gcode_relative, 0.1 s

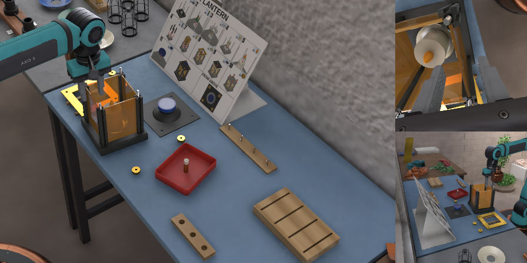R 531 -104 1005, 0 0 -100, -87 48 0, 42. Base. Camera -427 -956 2105, 63 33 -70, 50 -86 4

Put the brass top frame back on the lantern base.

G91 G1 X5.5 Y5.6 Z8.1 A0.0 B-0.1 C-2.5 S41.9
